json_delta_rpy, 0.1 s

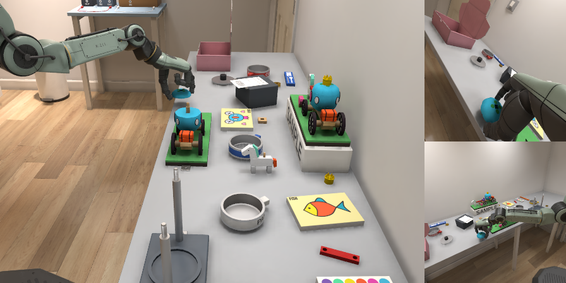R 743 91 49, 14 -3 -99, 96 -22 14, 39, tips 19 19 148, 19 99 150, 8 54 75, -13 51 67. Base. Camera 90 -982 558, 52 70 -49, 81 -59 0

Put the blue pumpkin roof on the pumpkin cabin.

{"arm": {"position": {"x": -10.2, "y": -19.2, "z": 10.9}, "rotation": {"roll": -0.1, "pitch": -0.2, "yaw": 2.5}, "grip": 0.21}}
